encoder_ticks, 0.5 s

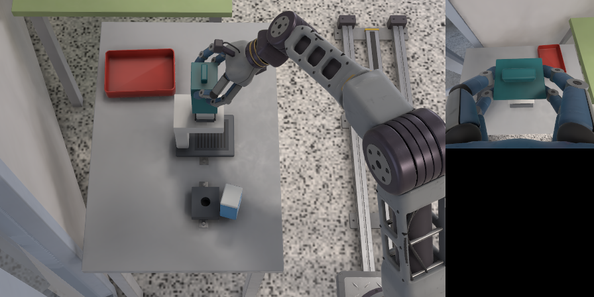R joints 65 26 97 53 51 -8, 698 -506 1074, 68 1 -73, 0 -100 -1, 61, tips 18 -39 146, 18 38 146, -18 38 146, -18 -39 146. Torso joints 386. Base. Camera 672 144 2292, -1 -37 -93, -100 -1 1
2787,2345,3150,2654,2623,1957,61,18,-39,146,18,38,146,-18,38,146,-18,-39,146,386,0,0,2048

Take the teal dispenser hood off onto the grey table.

2815,2325,3042,2584,2725,2058,46,18,2,131,18,-20,116,-18,-20,116,-18,18,118,386,0,0,2048
